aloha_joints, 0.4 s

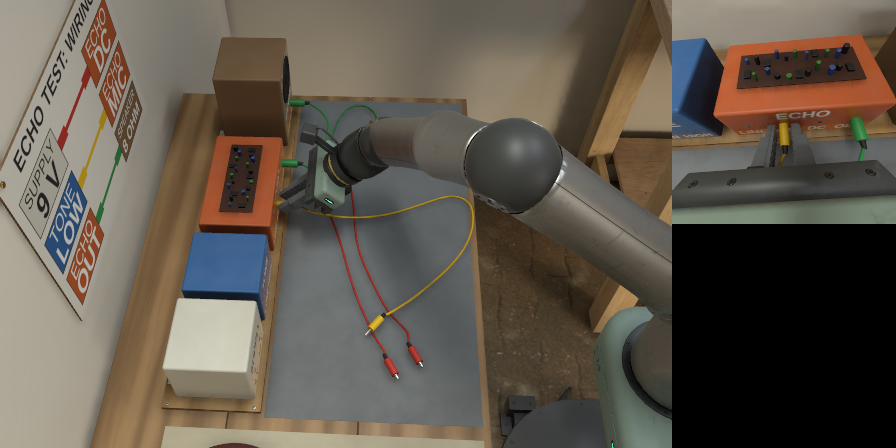R joints 3 49 -41 102 110 47 64, 641 -286 55, 73 1 -68, 1 -100 0, 18. Torso joints 463. Camera 490 458 1013, 5 -59 -81, -100 -6 -3
[0.061, 0.858, -0.713, 1.783, 1.924, 0.823, 1.116, 0.17, 0.463]

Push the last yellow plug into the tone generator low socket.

[0.060, 0.836, -0.719, 1.805, 1.894, 0.837, 1.114, 0.22, 0.463]
